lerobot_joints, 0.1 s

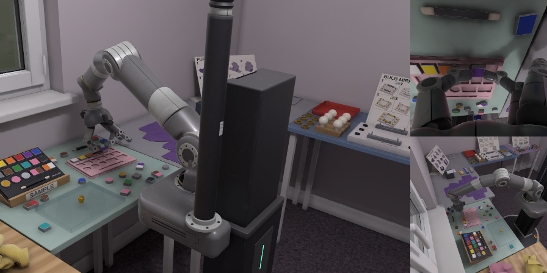R joints 3 57 -23 68 -9 81 49, 676 -197 25, -18 -4 -98, -10 -99 6, 19, tips 0 -24 158, 30 117 164, 0 19 160, -30 115 165. Torso joints 656. Base. Camera -504 877 756, 50 -78 -39, -83 -56 7
{"j1.pos": 3.1, "j2.pos": 56.6, "j3.pos": -22.5, "j4.pos": 67.7, "j5.pos": -8.9, "j6.pos": 80.6, "j7.pos": 49.0, "grip.pos": 13, "thumb_x.pos": 0.0, "thumb_y.pos": -23.7, "thumb_z.pos": 157.6, "index_x.pos": 30.3, "index_y.pos": 116.5, "index_z.pos": 164.0, "middle_x.pos": 0.0, "middle_y.pos": 19.0, "middle_z.pos": 159.9, "ring_x.pos": -30.3, "ring_y.pos": 115.1, "ring_z.pos": 165.0, "t1.pos": 655.7, "forward.pos": 0.0, "left.pos": 0.0, "turn_left.pos": 0.0}

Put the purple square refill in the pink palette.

{"j1.pos": 3.1, "j2.pos": 56.9, "j3.pos": -22.4, "j4.pos": 67.7, "j5.pos": -8.6, "j6.pos": 80.2, "j7.pos": 49.1, "grip.pos": 11, "thumb_x.pos": 0.0, "thumb_y.pos": -22.3, "thumb_z.pos": 156.9, "index_x.pos": 30.3, "index_y.pos": 120.8, "index_z.pos": 160.1, "middle_x.pos": 0.0, "middle_y.pos": 18.2, "middle_z.pos": 159.3, "ring_x.pos": -30.3, "ring_y.pos": 121.1, "ring_z.pos": 160.0, "t1.pos": 655.7, "forward.pos": -0.1, "left.pos": 0.0, "turn_left.pos": 0.0}
